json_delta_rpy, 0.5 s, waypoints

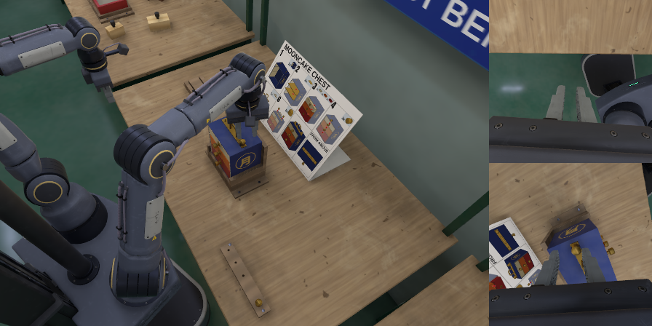R 519 -159 269, 1 0 -100, -76 64 -1, 34. L 363 270 260, 0 0 -100, -42 -91 0, 16. Base. Camera 27 -556 1023, 44 36 -82, 64 -77 0

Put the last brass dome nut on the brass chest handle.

{"right": {"position": {"x": -30.5, "y": -117.9, "z": -81.8}, "rotation": {"roll": 0.1, "pitch": 0.2, "yaw": 35.0}}, "left": {"position": {"x": 0.1, "y": -0.5, "z": 0.1}, "rotation": {"roll": 0.1, "pitch": 0.0, "yaw": 0.0}}}
